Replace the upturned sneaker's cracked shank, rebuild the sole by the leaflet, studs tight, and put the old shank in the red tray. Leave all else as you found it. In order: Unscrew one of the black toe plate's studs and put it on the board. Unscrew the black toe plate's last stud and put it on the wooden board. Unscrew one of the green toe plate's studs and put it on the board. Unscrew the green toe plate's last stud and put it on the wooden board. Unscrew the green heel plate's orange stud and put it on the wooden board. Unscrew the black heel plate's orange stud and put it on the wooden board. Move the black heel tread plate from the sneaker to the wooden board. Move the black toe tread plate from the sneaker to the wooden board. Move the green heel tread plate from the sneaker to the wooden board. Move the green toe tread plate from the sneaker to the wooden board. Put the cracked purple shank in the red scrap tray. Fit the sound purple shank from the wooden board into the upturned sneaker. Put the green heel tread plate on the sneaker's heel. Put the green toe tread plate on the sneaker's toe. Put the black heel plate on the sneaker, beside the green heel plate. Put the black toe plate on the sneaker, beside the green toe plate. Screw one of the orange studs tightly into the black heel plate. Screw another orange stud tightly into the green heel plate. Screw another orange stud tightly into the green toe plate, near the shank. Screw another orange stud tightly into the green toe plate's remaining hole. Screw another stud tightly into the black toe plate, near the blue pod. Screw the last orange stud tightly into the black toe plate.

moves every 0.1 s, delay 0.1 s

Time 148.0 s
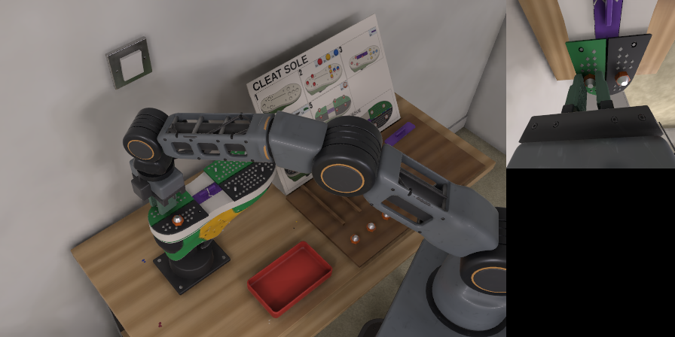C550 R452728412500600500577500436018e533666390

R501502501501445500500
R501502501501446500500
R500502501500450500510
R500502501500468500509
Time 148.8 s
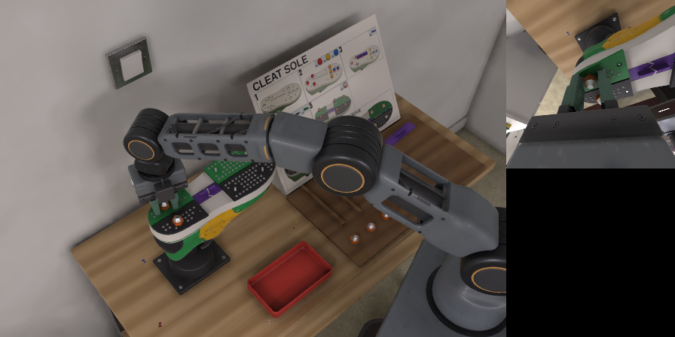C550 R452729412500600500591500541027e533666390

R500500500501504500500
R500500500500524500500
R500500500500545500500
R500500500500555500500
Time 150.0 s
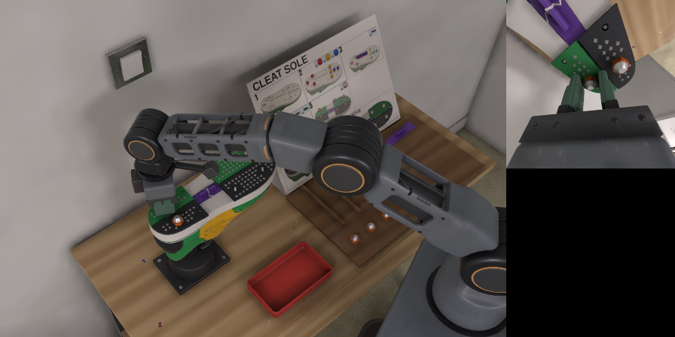C550 R452729412500600500510500401027e533665389

R500500500500556500500
R500500500500556500500
R500500500499557500500
R500500500499557500500
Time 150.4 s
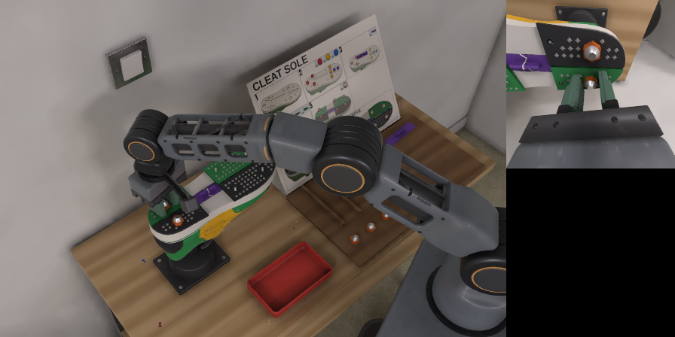C550 R452729412500600500430500428027e533665389

R500500500500556500500
R500500500500556500500
R500500500500557500500
R500500501500557500500
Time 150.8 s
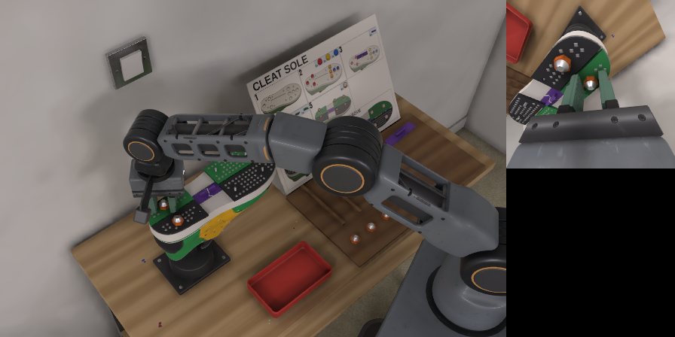C550 R452729412500600500400500507027e533666389

R500500500500557500500
R500500500500557500500
R500500500500556500500
R500500500500556500500
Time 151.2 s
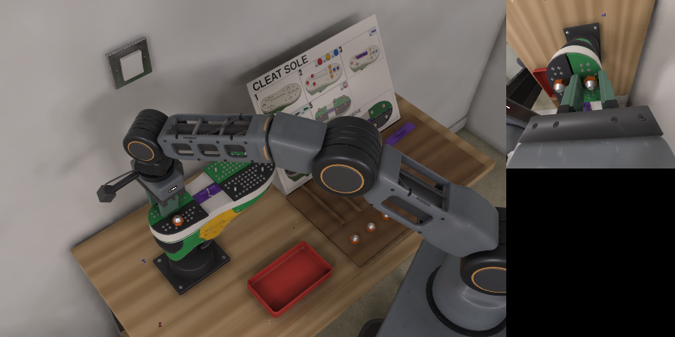C550 R452729412500600500442500581027e533666389

R500500500500553500473
R500500500500532500500
R500500500500511500500
hold
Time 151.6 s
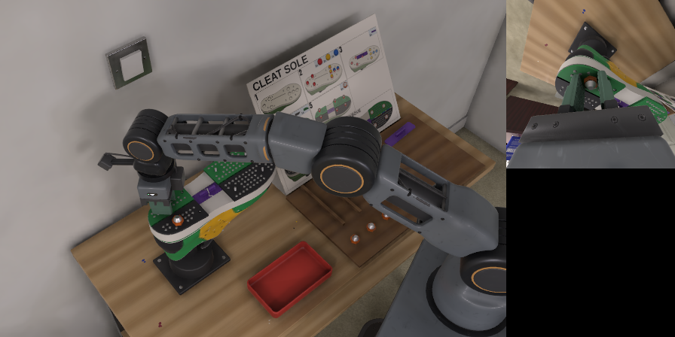C550 R452729412500600500509500600020e533666390

hold
hold
R500500500500496500500
R500500500500476500500
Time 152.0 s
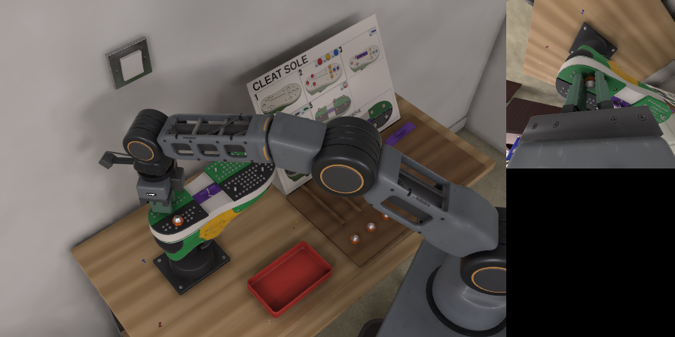C550 R452729412500600500510500600018e533666390

R500500500500454501500
R500500500500445501500
R500500500500444500500
R500500500500443500500
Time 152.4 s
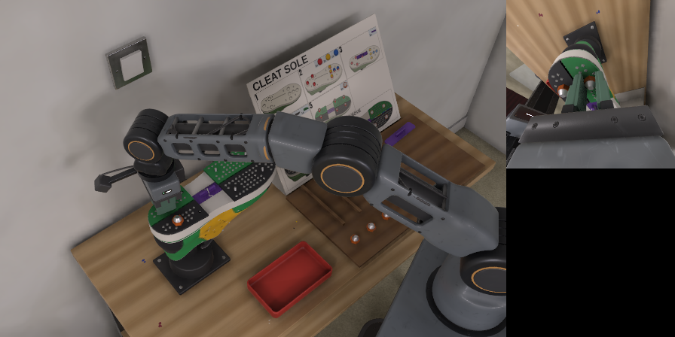C550 R452729412500600500444500583018e533666390

R500500500500443500500
R500500500500444500500
R500500500500444500500
R500500500500443500500
